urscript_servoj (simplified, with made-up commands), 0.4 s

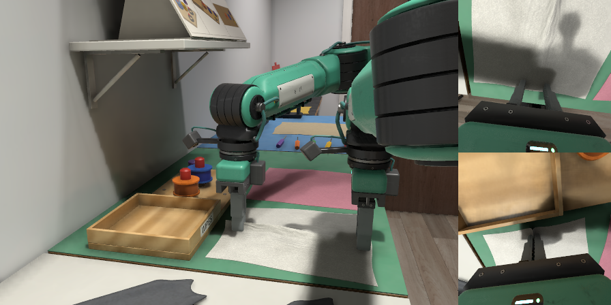R joints 86 1 -95 66 -92 84 67, 644 91 15, 0 0 -100, -3 -100 0, 2. L joints 91 34 -103 124 83 -79 89, 434 97 13, 0 0 -100, -3 -100 0, 39. Torso joints 513. Base. Camera 490 748 313, 24 -94 -24, -97 -24 -2
right: servoj([1.5088, 0.0160, -1.6620, 1.1572, -1.5983, 1.4587, 1.1741])
right: rq_move(249)
left: servoj([1.5878, 0.6009, -1.7971, 2.1670, 1.4513, -1.3838, 1.5484])
left: rq_move(166)
set_torso([0.513])
set_base([0.000, 0.000, 0.0000])

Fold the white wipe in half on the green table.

right: servoj([1.5121, 0.0194, -1.6560, 1.1608, -1.5937, 1.4585, 1.1734])
right: rq_move(255)
left: servoj([1.5886, 0.6022, -1.7951, 2.1679, 1.4544, -1.3846, 1.5477])
left: rq_move(214)
